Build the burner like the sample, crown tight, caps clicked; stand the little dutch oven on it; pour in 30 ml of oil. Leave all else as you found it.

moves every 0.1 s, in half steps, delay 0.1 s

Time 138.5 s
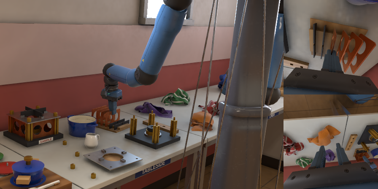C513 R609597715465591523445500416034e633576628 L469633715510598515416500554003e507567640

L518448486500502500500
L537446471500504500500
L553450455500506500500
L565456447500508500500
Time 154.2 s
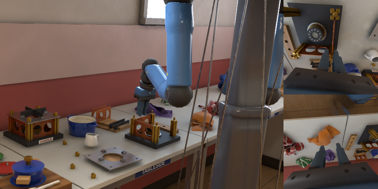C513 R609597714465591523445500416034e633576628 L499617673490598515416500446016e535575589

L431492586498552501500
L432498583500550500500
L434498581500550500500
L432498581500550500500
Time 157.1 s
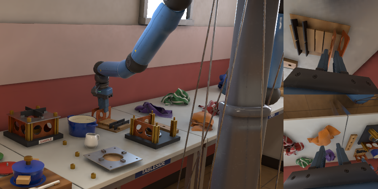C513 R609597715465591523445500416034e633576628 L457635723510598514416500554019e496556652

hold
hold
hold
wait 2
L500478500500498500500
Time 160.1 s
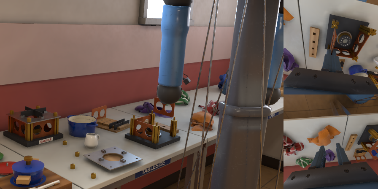C513 R609597715465591523445500416034e633576628 L531609687487599511435500424003e529576605

hold
L500500500
L500504500
L500506500
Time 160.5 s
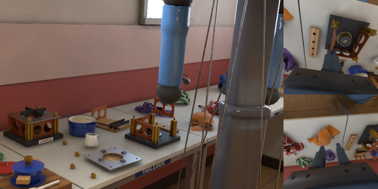C513 R609597715465591523445500416034e633576628 L531609687487599511435500424003e529576605

L500506500
L500508500
L499508498
L499508498
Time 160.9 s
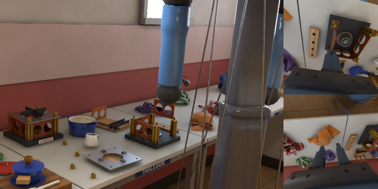C513 R609597715465591523445500416034e633576628 L531611687487599511435500424003e529576604

L500508500
L500508500
L500508500
L500506500
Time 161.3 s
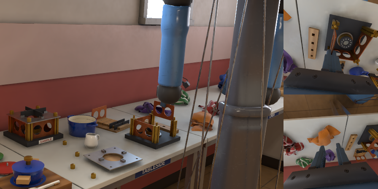C513 R609597715465591523445500416034e633576628 L531613687487599511435500424003e529576604

L500504500
hold
hold
hold
L500514500
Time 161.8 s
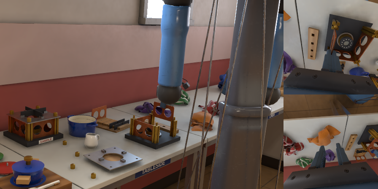C513 R609597715465591523445500416034e633576628 L531614687487599511435500424003e529576603

L500530500
L500536500
L499536498
L499536498
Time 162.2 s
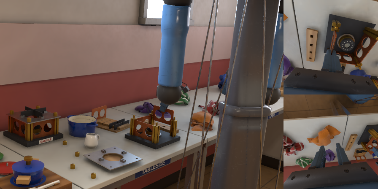C513 R609597715465591523445500416034e633576628 L531621687487599511435500424003e528576602

L500536500
L502534499
L502528499
L500518500
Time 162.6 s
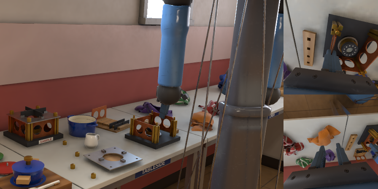C513 R609597715465591523445500416034e633576628 L531630687487599511435500424003e528576601

L500510500
hold
hold
hold
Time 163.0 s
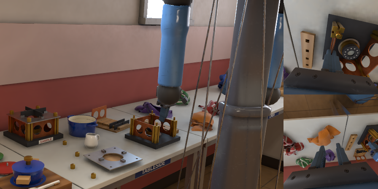C513 R609597715465591523445500416034e633576628 L531631687487599511435500424003e528576601

L500500500500500500513
hold
hold
hold
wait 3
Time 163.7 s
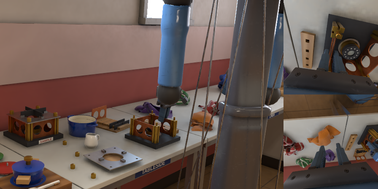C513 R609597715465591523445500416034e633576628 L531631687487599511435500424016e528576601

hold
L499478498
L496456501500502500500
L477446512500514500500
L456444525500528500500
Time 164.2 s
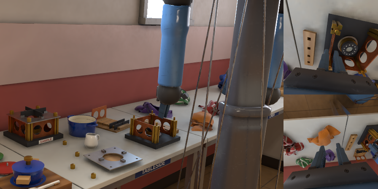C513 R609597715465591523445500416034e633576628 L527622688488599512429500429016e528576602

L432456537500538500500
L414474545500544500500
L407488549501546502500
L407496549501546502500
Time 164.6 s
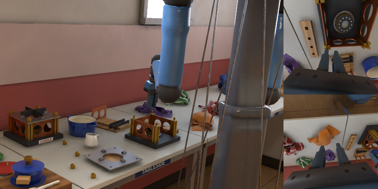C513 R609597715465591523445500416034e633576628 L511617697492598516412501452016e528576611

L407498549499546503500
L405498550501544502500
L406500547500544500500
L406500547500544500500
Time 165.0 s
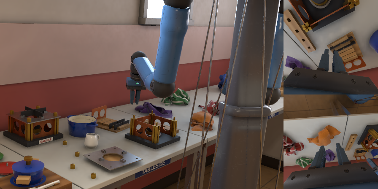C513 R609597715465591523445500416034e633576628 L487617709499599517401501489016e521574625

L407498549501544502500
L407500549501544502503
L406504547501546502500
L409510544501546502500
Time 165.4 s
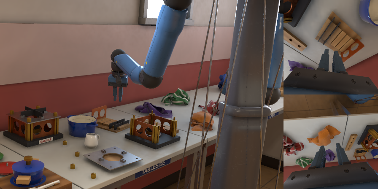C513 R609597715465591523445500416034e633576628 L469617718504599517402500520016e508566640

L419524541501544502500
L428536538500542500500
L446540528500534500500
L464538518501524502500
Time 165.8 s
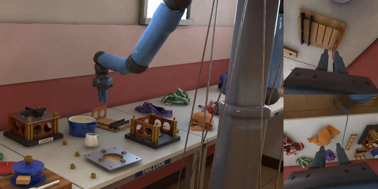C513 R609597715465591523445500416034e633576628 L452625727510598514414501551019e493554654

L484524507501514502500
L496506501
hold
hold
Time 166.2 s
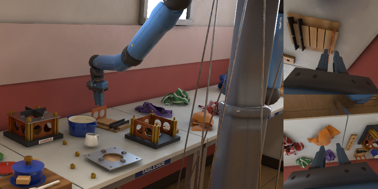C513 R609597715465591523445500416034e633576628 L450627727510599514416500554019e491550657

hold
L501500502
L501506502
L500520500
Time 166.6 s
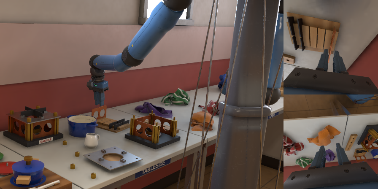C513 R609597715465591523445500416034e633576628 L450629728509599514416500554019e491550657

L500528500
L500530500
L500526500
hold
